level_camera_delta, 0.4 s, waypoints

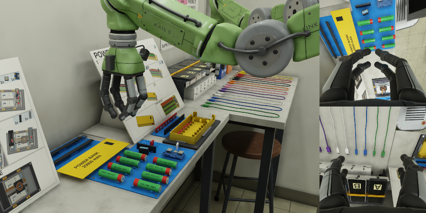R 234 277 1340, 0 100 0, -32 0 -95, 126, tips 18 -74 147, 18 74 147, -18 74 147, -18 -75 146. L -77 254 727, 0 100 -1, 82 0 -57, 8, tips 18 12 146, 18 -12 147, -18 -12 146, -18 12 146. Base. Camera 420, 1 31 95, 100 -3 0

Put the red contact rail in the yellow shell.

R499500500500500500500t500500500i500500500m500500500r500500500 L547524598501604500501t500500500i500500500m500500500r500500500 B500500500
